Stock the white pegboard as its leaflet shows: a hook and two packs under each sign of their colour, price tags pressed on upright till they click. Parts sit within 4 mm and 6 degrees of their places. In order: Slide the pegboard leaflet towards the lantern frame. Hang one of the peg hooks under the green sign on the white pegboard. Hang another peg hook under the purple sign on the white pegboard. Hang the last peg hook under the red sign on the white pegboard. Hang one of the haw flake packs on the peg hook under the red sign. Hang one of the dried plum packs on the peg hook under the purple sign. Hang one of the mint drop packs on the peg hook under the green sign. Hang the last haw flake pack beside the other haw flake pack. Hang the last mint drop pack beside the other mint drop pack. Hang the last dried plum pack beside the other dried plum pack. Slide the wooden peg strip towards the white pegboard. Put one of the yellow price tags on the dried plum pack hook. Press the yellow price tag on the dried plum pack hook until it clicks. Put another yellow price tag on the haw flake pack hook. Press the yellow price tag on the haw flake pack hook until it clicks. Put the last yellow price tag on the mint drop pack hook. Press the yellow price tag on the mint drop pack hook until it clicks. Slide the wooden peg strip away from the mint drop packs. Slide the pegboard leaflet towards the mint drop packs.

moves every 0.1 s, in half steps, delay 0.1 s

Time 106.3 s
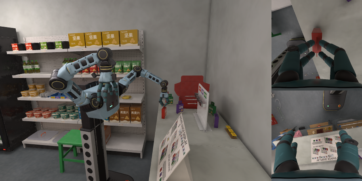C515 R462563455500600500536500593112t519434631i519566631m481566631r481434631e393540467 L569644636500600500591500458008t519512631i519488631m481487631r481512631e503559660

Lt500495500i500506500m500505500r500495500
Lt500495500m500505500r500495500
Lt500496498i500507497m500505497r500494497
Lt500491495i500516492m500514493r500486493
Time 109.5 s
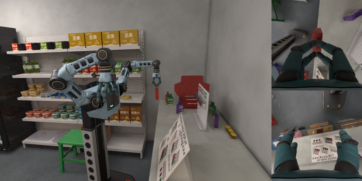C515 R462564456500600500538499592112t519434631i519566631m481566631r481434631e395540471 L553594643501600500599499489000t519506630i519494631m481494630r481506630e482547669

B531551466
B532554464
B532553465
B530549467
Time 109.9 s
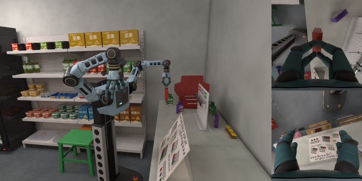C515 R472563468500600500546500589112t519434631i519566631m481566631r481434631e405540488 L580595646500600499598500479000t519506630i519494631m481494630r481506630e510547677

B525542472
L493496498502500499500 B519532478
B512520487
hold
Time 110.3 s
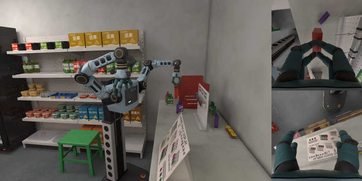C515 R481563477499600500554501584112t519434631i519566631m481566631r481434631e415540502 L603595645499600500596500471000t519506630i519494631m481494630r481506630e535547682

Lt500487494i500523486
hold
hold
hold
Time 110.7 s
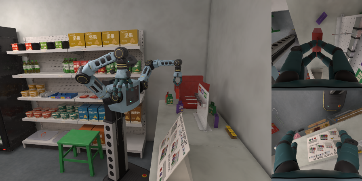C515 R480563477500600500554500584112t519434631i519566631m481566631r481434631e416540504 L604594644500600500596500470000t519507630i519494631m481494630r481506630e538547682

L505504503
hold
hold
hold
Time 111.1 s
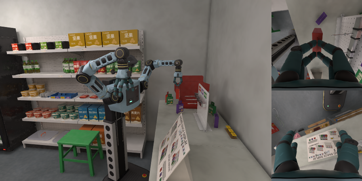C515 R481563478499600500554500584112t519434631i519566631m481566631r481434631e416540504 L605595645500600500596500471000t519507630i519494631m481494630r481506630e538547682

hold
hold
hold
L506518495
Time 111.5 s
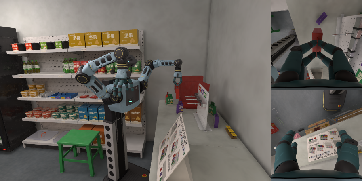C515 R481563478500600500554500584112t519434631i519566631m481566631r481434631e416540504 L605595645500600500596500471000t519507630i519494631m481494630r481506630e538547682

L511540488
L515566483500494500500
L516584482500486500500
L517594486499482498500
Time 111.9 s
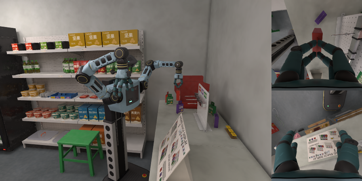C515 R481563478500600500554500584112t519434631i519566631m481566631r481434631e416540504 L606600643500600500596500471000t519507630i519494631m481494630r481506630e541548682

L522592493499484498500
L528578503499488498500
L530560509
L529540510
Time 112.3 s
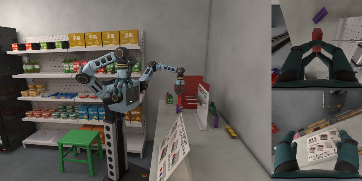C515 R481563478500600500554500584112t519434631i519566631m481566631r481434631e416540504 L610614641499600500598501479000t519507630i519494631m481494630r481506630e546551681

L523524510
L513510507
hold
hold
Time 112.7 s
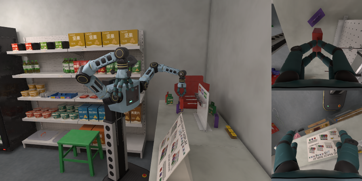C515 R481563478500600500554500584112t519434631i519566631m481566631r481434631e416540504 L615621643500600500598500481000t519507630i519494631m481494630r481506630e550554681

hold
hold
hold
hold
L512496496
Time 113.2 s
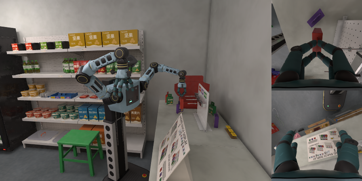C515 R481563478500600500554500584112t519434631i519566631m481566631r481434631e416540504 L615622643500600500598500481000t519507630i519494631m481494630r481506630e550554681

L525492493500498503500
L535490490501496504500
L541492490
L541494490
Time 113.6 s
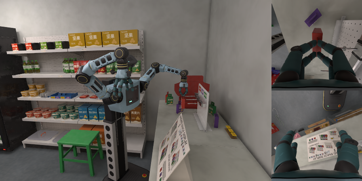C515 R481563478500600500554500584112t519434631i519566631m481566631r481434631e416540504 L620621642498600500598502483000t519507630i519494631m481494630r481506630e553554678

L542494492
L542494492499498498500
L545496492
L545496492
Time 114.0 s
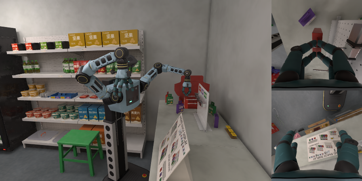C515 R481563478500600500554500584112t519434631i519566631m481566631r481434631e416540504 L627620640497600500599503483000t519507630i519494631m481494630r481506630e559554672

L544498491
L535502493
L525504496
L512504498
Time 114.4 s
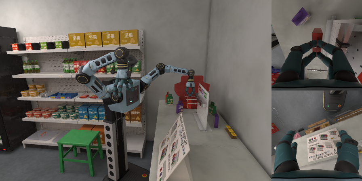C515 R481563478500600500554500584112t519434631i519566631m481566631r481434631e416540504 L635620639497600500599503484000t519507630i519494631m481494630r481506630e564555666

hold
hold
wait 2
Lt500493497i500512494m500511495r500489495
Lt500500499i500501500m500500501r500501500
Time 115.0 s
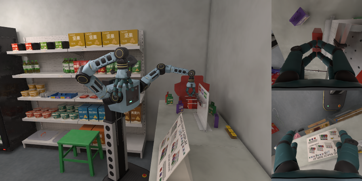C515 R481563478500600500554500584112t519434631i519566631m481566631r481434631e416540504 L636621638498600500599502484000t519507630i519494631m481494630r481506630e565556664

Lt500502500i500498500m500498500r500502500
Lt500504500i500496500m500496500r500504500
Lt500510500i500489499m500490499r500509499
Li500489500m500490500r500510500
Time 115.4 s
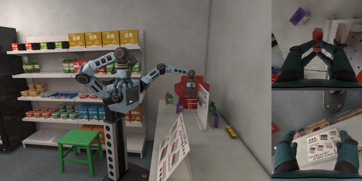C515 R481563478500600500554500584112t519434631i519566631m481566631r481434631e416540504 L636621638498600500599502484003t519510630i519491631m481491631r481509631e565556665

Li500492500m500493500r500507500
L498500501
hold
Lt500500501
hold
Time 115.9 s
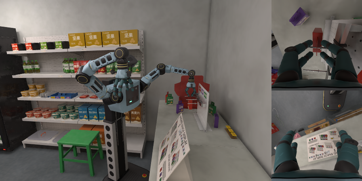C515 R481563478500600500554500584112t519434631i519566631m481566631r481434631e416540504 L636621639498600500599502484020t519518631i519482631m481482631r481518631e565556664

L497498500
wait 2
L497472500
L492448503500502500500
L470430517500514500500
L439434533500528500500
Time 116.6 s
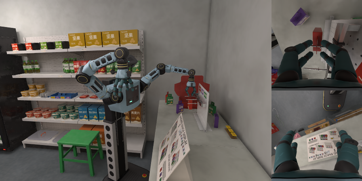C515 R481563478500600500554500584112t519434631i519566631m481566631r481434631e416540504 L636617639498600500599502483020t519518631i519482631m481482631r481518631e565555664

L410460551500548500500
L395492561500564500500
L393526565500574500500
L397548560500578500500e417546592
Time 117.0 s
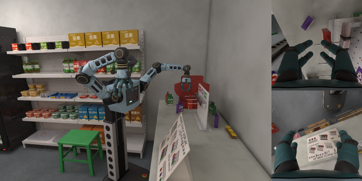C515 R481563478500600500554500584112t519434631i519566631m481566631r481434631e416540504 L624609646499600500592501462020t519518631i519482631m481482631r481518631e554554677

L406564555501574502500e417530569
L413570551501568502500
L427568546501554502500
L442560539500542503500
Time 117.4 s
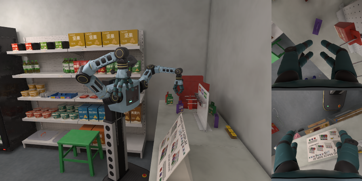C515 R481563478500600500554500584112t519434631i519566631m481566631r481434631e416540504 L608619656501600500568500427020t519518631i519482631m481482631r481518631e540560691

L461546528500528503500
L476534522
L489518512500506500500
L494508505
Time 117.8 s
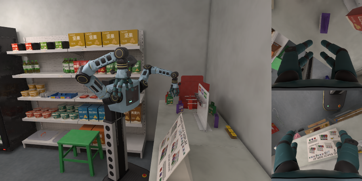C515 R481563478500600500554500584112t519434631i519566631m481566631r481434631e416540504 L601627662500600500552500415020t519518631i519482631m481482631r481518631e532560694

hold
hold
hold
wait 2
L524498504500502500500
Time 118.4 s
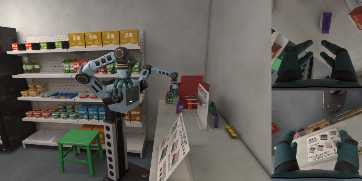C515 R481563478500600500554500584112t519434631i519566631m481566631r481434631e416540504 L600629662500600500552500414020t519518631i519482631m481482631r481518631e532560694

L551496506500504500500
L575496504
L581500499500504500500
L570502495
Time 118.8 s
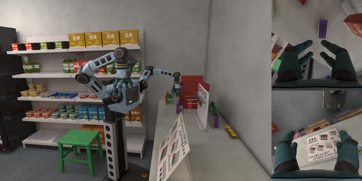C515 R481563478500600500554500584112t519434631i519566631m481566631r481434631e416540504 L609628663500600500550500413020t519518631i519482631m481482631r481518631e538563693

L551504493
L526500494
hold
L500498500
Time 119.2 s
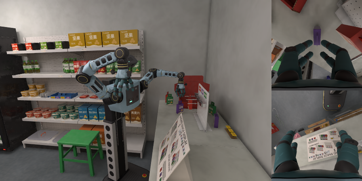C515 R481563478500600500554500584112t519434631i519566631m481566631r481434631e416540504 L617629662499600500549500413020t519518631i519482631m481482631r481518631e547570692

hold
hold
hold
hold
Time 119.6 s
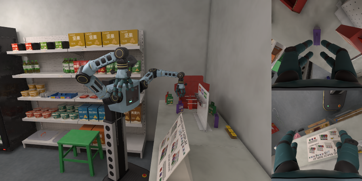C515 R481563478500600500554500584112t519434631i519566631m481566631r481434631e416540504 L618629662500600500549500413020t519518631i519482631m481482631r481518631e547570692

hold
L497526500
L496554498
L496572498
L497570500
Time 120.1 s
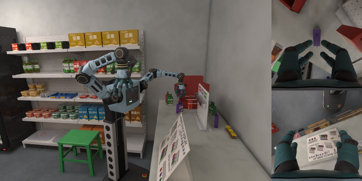C515 R481563478500600500554500584112t519434631i519566631m481566631r481434631e416540504 L617632662500600500549500413020t519518631i519482631m481482631r481518631e547571692

L497554500
L497536500
hold
hold
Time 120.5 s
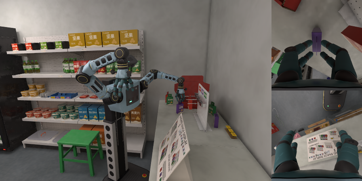C515 R481563478500600500554500584112t519434631i519566631m481566631r481434631e416540504 L617643662500600500549500413020t519518631i519482631m481482631r481518631e549573692

hold
hold
Lt500494500i500505500m500505500r500496500
hold
Lt500494500i500505500r500496500
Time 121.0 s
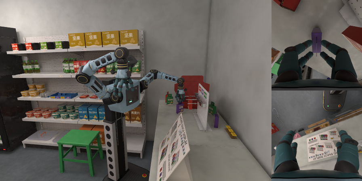C515 R481563478500600500554500584112t519434631i519566631m481566631r481434631e416540504 L617644662500600500549500413019t519517631i519482631m481483631r481517631e549573692

Lt500494499i500505500m500505500r500496500
Lt500494500i500505500m500505500r500496500
Lt500494500i500505500r500496500
Lt500495500i500505500m500505500r500496500
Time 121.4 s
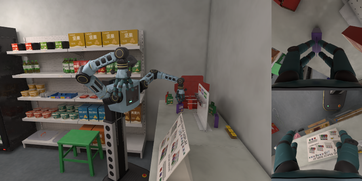C515 R481563478500600500554500584112t519434631i519566631m481566631r481434631e416540504 L617644662500600500549500413004t519509631i519489631m481489631r481512631e549573692

Li500505500m500505500r500496500
L497486500t500500499i500501499m500505500r500496500
L497464500i500500499m500499500r500496500
L493432501500494500500t500495498i500507497m500505498r500495498
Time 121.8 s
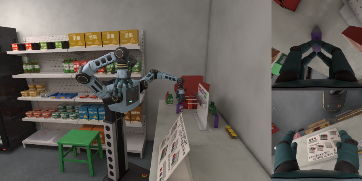C515 R481563478500600500554500584112t519434631i519566631m481566631r481434631e416540504 L617643662500600500549500413000t519507632i519491632m481493632r481509631e549573692

L483406501500486500500t500488495i500517492m500514492r500487493
L469392484500470500500t500484492i500524487m500524486r500480488
L459392451500454500500t500484491i500525486m500524485r500479487
L454408417500440500500m500523486r500480488
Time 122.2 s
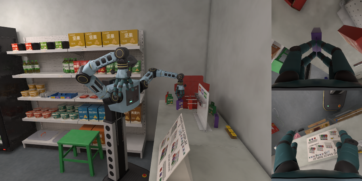C515 R481563478500600500554500584112t519434631i519566631m481566631r481434631e416540504 L616630661500600500555500417000t519505631i519492631m481494631r481506630e545568692

L456432387500432500500t500485492m500523487
L462458369500430500500
L470478360498432501500
L481496364498438501500
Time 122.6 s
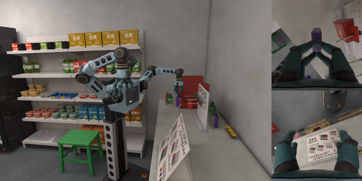C515 R481563478500600500554500584112t519434631i519566631m481566631r481434631e416540504 L608617645501600501582500442000t519505630i519493631m481494630r481506630e546563689

L491508374498446501500
L504518392497456500500
L513522413496468501500
L516522436494478499500
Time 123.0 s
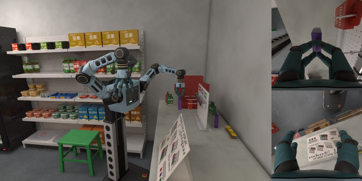C515 R481563478500600500554500584112t519434631i519566631m481566631r481434631e416540504 L607617624500600502596500472000t519505630i519493631m481494631r481506630e554555678

L516518459
L513514477
hold
hold
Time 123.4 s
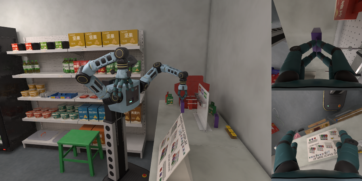C515 R481563478500600500554500584112t519434631i519566631m481566631r481434631e416540504 L609621615500600501598500481000t519505630i519493631m481494631r481506630e559553671

hold
hold
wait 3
L512496498500502503500
L525494496500504503500
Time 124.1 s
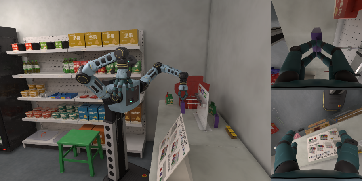C515 R481563478500600500554500584112t519434631i519566631m481566631r481434631e416540504 L610621614500600500598500481000t519505630i519493631m481494631r481506630e559553670

L538494493500506503500
L542496492500506503500
L543496493
L543496493
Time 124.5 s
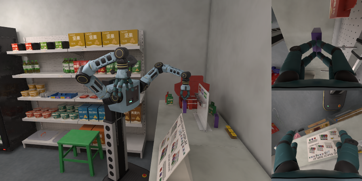C515 R481563478500600500554500584112t519434631i519566631m481566631r481434631e416540504 L615621613498600500598502478000t519505630i519493631m481494631r481506630e562553666

L543496493
L545496492
L545496492
L544498491
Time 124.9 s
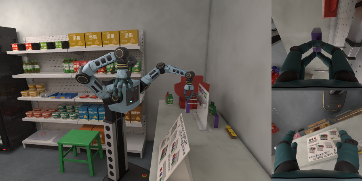C515 R481563478500600500554500584112t519434631i519566631m481566631r481434631e416540504 L623620612497600500597503478000t519505630i519493631m481494631r481506630e566554660

L536502494
L526506494
hold
L506502501
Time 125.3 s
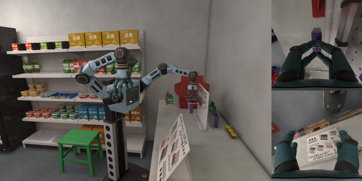C515 R481563478500600500554500584112t519434631i519566631m481566631r481434631e416540504 L630621611497600500597503478000t519505630i519493631m481494631r481506630e569555654

hold
hold
hold
Lt500489495i500519490m500518490r500484491
Lt500496498i500507497m500506497r500494497
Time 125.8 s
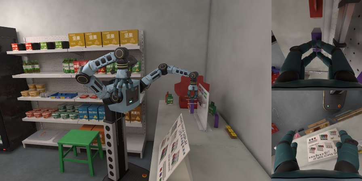C515 R481563478500600500554500584112t519434631i519566631m481566631r481434631e416540504 L631621610498600500597502478000t519505631i519493631m481494631r481506630e570555654

Lt500501500i500499500m500499500r500501500
Lt500503500i500497500m500497500r500503500
Lt500505500i500495500m500495500r500505500
Lt500512500i500489500m500489500r500512500
Li500492500m500491500r500509501
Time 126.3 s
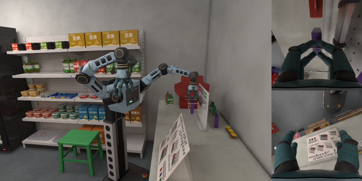C515 R481563478500600500554500584112t519434631i519566631m481566631r481434631e416540504 L631621610498600500597502478005t519509631i519489631m481490631r481510630e570555654

Lt500507500
hold
hold
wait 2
L497472502
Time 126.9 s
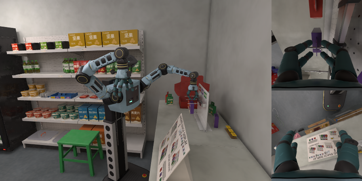C515 R481563478500600500554500584112t519434631i519566631m481566631r481434631e416540504 L631621610498600500597502478021t519518631i519482631m481482631r481518631e570555654

L495446509
L490426542
L481426579501500502500
L472442619502502503500
